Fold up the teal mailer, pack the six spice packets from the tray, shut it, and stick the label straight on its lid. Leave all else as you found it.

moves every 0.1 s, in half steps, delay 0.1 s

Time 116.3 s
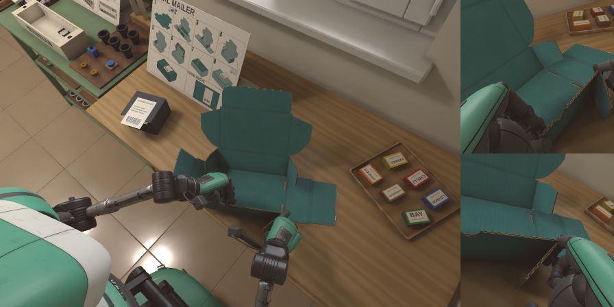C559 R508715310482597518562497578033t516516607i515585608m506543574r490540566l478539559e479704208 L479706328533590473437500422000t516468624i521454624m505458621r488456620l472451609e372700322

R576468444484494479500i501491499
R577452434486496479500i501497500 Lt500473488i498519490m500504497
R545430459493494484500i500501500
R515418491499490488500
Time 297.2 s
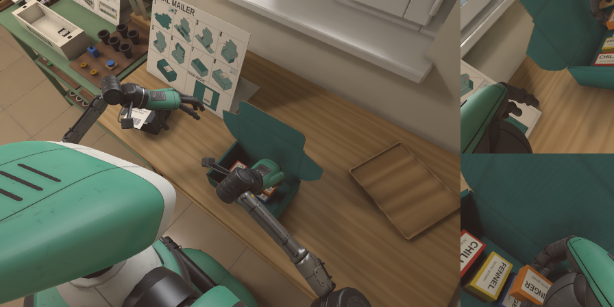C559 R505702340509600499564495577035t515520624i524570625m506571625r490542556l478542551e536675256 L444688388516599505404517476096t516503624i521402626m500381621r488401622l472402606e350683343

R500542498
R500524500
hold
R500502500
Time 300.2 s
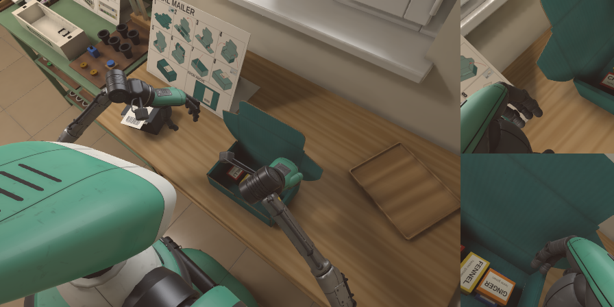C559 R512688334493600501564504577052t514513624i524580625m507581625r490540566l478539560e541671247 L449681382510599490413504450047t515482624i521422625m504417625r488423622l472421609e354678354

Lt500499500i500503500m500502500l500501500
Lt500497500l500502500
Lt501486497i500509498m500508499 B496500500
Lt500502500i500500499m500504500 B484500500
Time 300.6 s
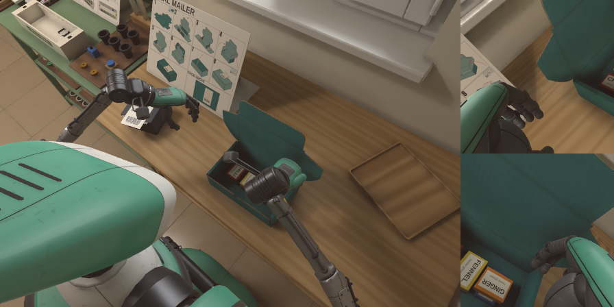C559 R513687333492600500564505577052t514513624i524580625m507581625r490540566l478539560e542670246 L449681382510599490414504450041t515479624i521425626m504421625r488424622l472421609e354678355

R498496496 Li500498500 B469500500
Li500495501 B456500501
B449500501
B450500501
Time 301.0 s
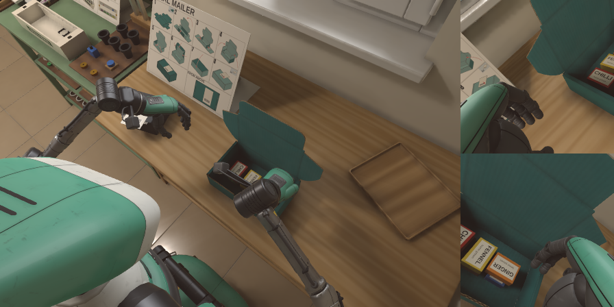C559 R505687325491600500563505577052t514513624i524580625m507581625r490540566l478539560e534670237 L441682374510599490414503450040t515480624i521425625m504425625r488424622l473422610e346678345

B458500501
B470500501
B485500500
hold
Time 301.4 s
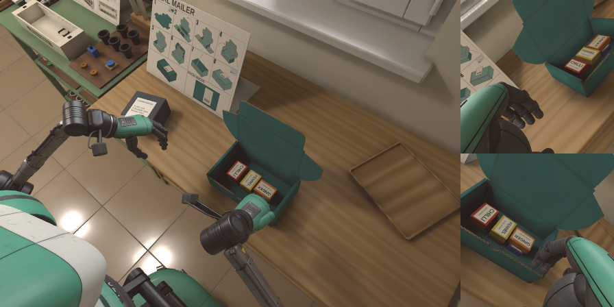C559 R492687310492600501563504577052t514513624i524580625m507581625r490540566l478539560e522670223 L428681359510599490414504449041t515481624i521425625m504425625r488424622l473422610e334678331

hold
hold
hold
hold
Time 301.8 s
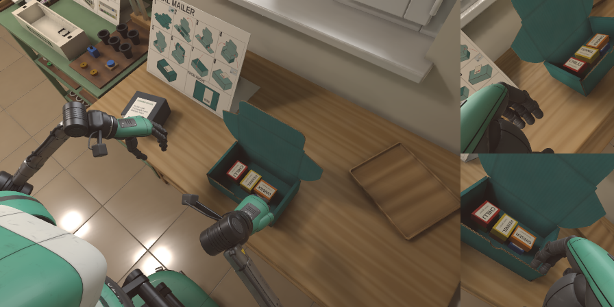C559 R492687310492600500563505577052t514513624i524580625m507581625r490540566l478539560e521670222 L428682359510599490414503450041t515481624i521425625m504425625r488424622l473422610e333678331

hold
hold
R541478515507500508500t501502500i500498500m500498500 L536484519494492496500
R582456526513500513500t501505500i500495500m500495500 L571468537487482491500
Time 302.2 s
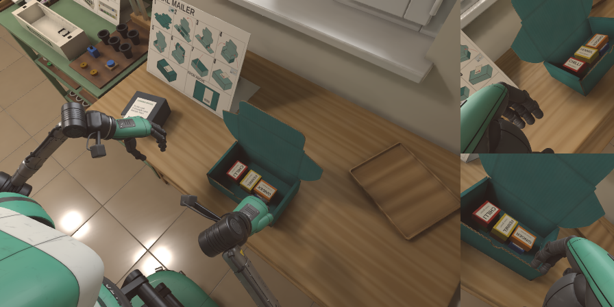C559 R492687310492600500563505577052t514513624i524580625m507581625r490540566l478539560e521670222 L428681359510599490414504450041t515481624i521425625m504425625r488424622l473422610e333678331

R601448531517500515500m500495500 L586460546485478491500e577486566
R601450533517500517500t500504500i499498500m500498500 L586462544485478491500e590498553
R599448533517500517500t500501500i500499500m500499500 L584460544485478489500
R597448533517502515500t500502500i500498500m500498500 L584462544487478489500
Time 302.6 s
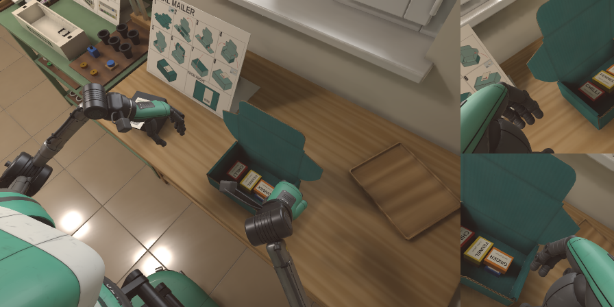C559 R511677317481598511563503578043t515517624i524576625m507576625r490540566l478539560e524666217 L445674367518597482422502437041t515481624i521425625m504425625r488424622l473422610e349674344

R595448533517502515500t500506499i500496499m500496499r500500498l501500499 L584462544487478489500
R593454535517500513500t500501500i499500500m500499500r500499500l501500500 L582466544487478489500
R580472544513500509500t500499500i500501500m500501500r500500501 L576478548491484491500
R562494553506502506500r500500501l500500501 L566494553496492494500
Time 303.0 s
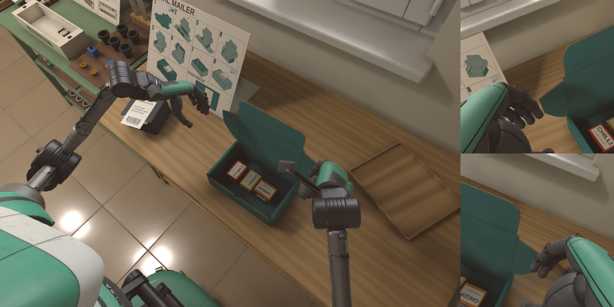C559 R532666324470593523562501578037t515521624i524573625m507573625r490540565l479539559e525663220 L463667377528593475434500425041t515481624i521425625m504425625r488424622l473422610e368672351

R540512551 L554510546498496496500
R521524545 L543522535
R502534530 L529532514
R489540517 L520538497
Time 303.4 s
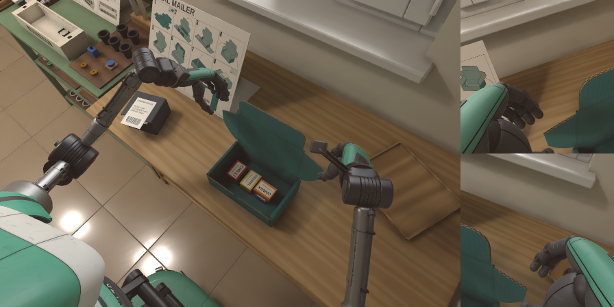C559 R542667335467591525563501578041t515519624i524575625m507575625r490540566l479539560e524662230 L475668387531591473436499423041t515481624i521425625m504425625r488424622l473422610e380670352

R483542509 L515542487
R485538509 L515540487
R490524507 L509526491
R496508502
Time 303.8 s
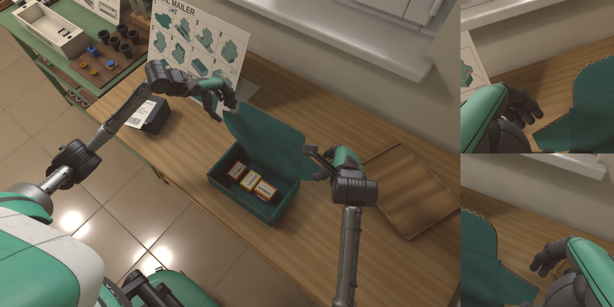C559 R539676338468591525563501578041t515519624i524575625m507575625r490540566l479539560e522666230 L479677385532591474437500423041t515481624i521425625m504425625r488424622l473422610e380674350

hold
L498498500
hold
hold
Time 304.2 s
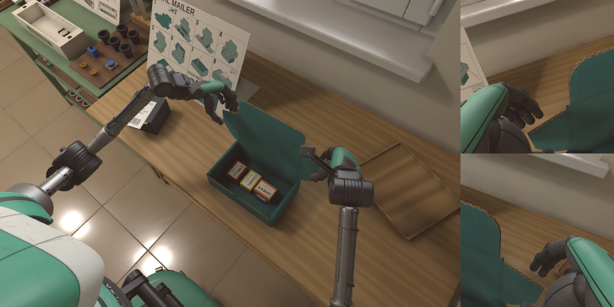C559 R539677338468591525563500578041t515519624i524575625m507575625r490540566l479539560e522666230 L479678385532591474437500423041t515481624i521425625m504425625r488424622l473422610e380674350

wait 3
Rt500505500i500495500m500495500 Lt500495500i500505500m500505500r500505500l500503500
hold
Rm500495500 L500498500t500495500i500505500m500505500r500505500l500504500
R498498498t500504500i500496500m500495500 Lt500496500i500505500m500505500r500505500l500504500
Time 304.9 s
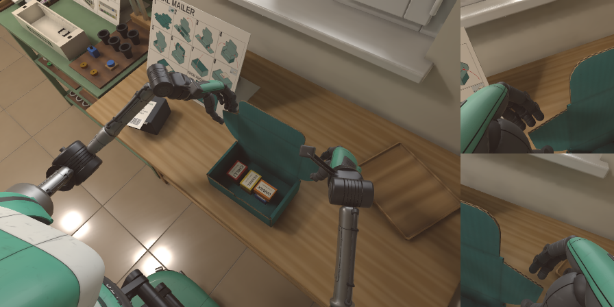C559 R539677338468591525563500578033t515523624i524571625m507571625r490540566l479539560e522666230 L479678385532591474437500423033t515477624i521429625m504429625r488428622l473425610e380674350

Ri500496500m500495500 Lt500497500i500505500m500505500r500505500l500504500
Rt500503500i500496500m500495500 Lt500497500i500505500m500505500r500505500l500504500
R500500500t500504500i500495500m500495500 Lt500497500i500505500m500505500r500505500l500505500
Ri500496500m500495500 Lt500496500i500505500m500505500r500505500l500505500
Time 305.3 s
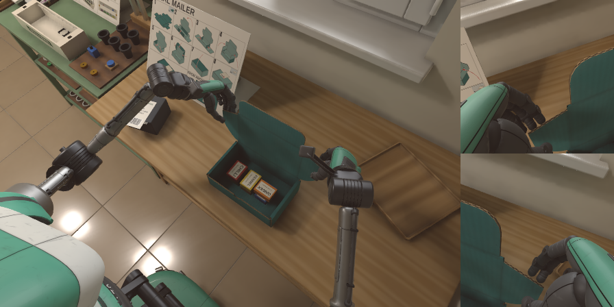C559 R539677338468591525563500577024t515526624i524566625m507565625r490540566l479539560e522666230 L479678385532591474437500423023t515474624i521435625m504435625r488434622l473430610e380674350

Rt500504500i500495500m500495500 Lt500496500i500505500m500505500r500505500l500505500
Rt499504500i500495500m500495500 Lt500496500i500505500m500505500r500505500l500506500
Rt499504500i500495500m500495500 Lt500496500i500505500m500505500r500505500l500506500
Rt500504500i500495500m500495500 Lt500496500i500505500m500505500r500506500l500506500
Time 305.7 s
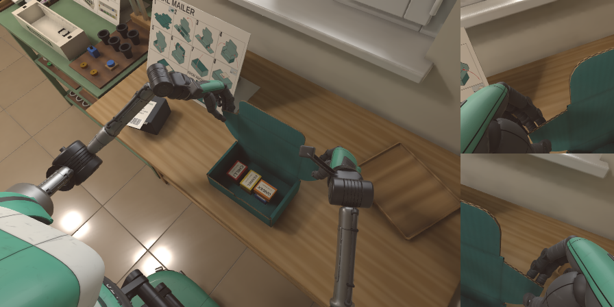C559 R539677338468591525563501578013t515531624i524560625m507559625r490540566l479539560e522666230 L479678385532591474437500423013t515469624i521441626m504441626r488440622l473437610e380674350

Rt500504500i500495500m500495500 Lt500496500i500506500m500506500r500506500l500506500
Rt500504500i500495500m500495500 Lt500496500i500506500m500506500r500506500l500506500
Rt500504500i500495500m500496500 Lt500496500l500506500
Rt500505500i500495500m500497500 Lt500496500
